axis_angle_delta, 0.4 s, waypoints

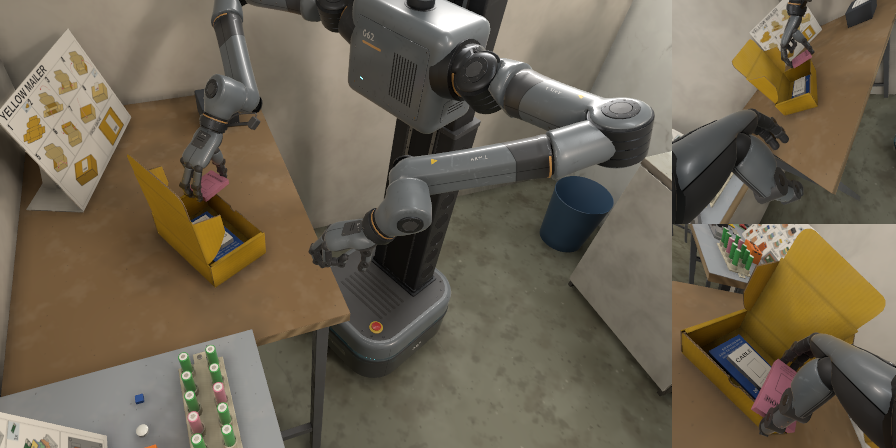R 531 -168 925, 1 1 -100, 97 25 1, 76, tips 17 -5 124, 27 87 125, 6 87 124, -14 42 56. L 470 241 976, -1 0 -100, -58 82 0, 60, tips 17 -9 123, 27 -84 124, 6 -85 124, -13 -41 67. Base. Camera 928 679 1743, -49 -49 -72, -75 66 5

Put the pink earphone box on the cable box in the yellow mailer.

right position: 3.9 5.8 -4.0; rotation: -0.02 -0.05 -1.00 10.0; gripper: 6.1; thumb: 0.0 1.3 0.2; index: -0.1 -0.5 0.0; middle: 0.0 -0.8 -0.1; ring: 0.0 0.0 0.0
left position: 0.0 0.0 0.0; rotation: -0.83 0.55 0.01 0.1; gripper: 5.9; thumb: 0.0 0.0 0.0; index: 0.0 0.1 0.0; middle: 0.0 0.0 0.0; ring: 0.0 0.0 0.0
base: 0.0 0.0 0.0
